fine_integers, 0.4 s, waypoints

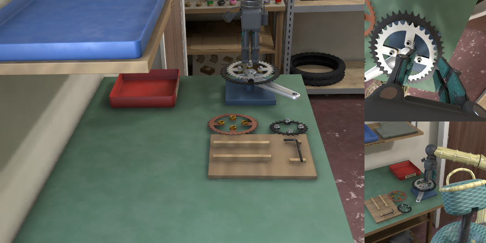R 663 -465 117, 1 0 -100, -25 -97 0, 50. Camera 1052 818 667, -11 -86 -51, -99 16 -6
66279,-46544,11742,-31142,3981,-94,5030

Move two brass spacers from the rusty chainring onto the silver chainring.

67096,-44914,12293,-30973,4922,66,2334
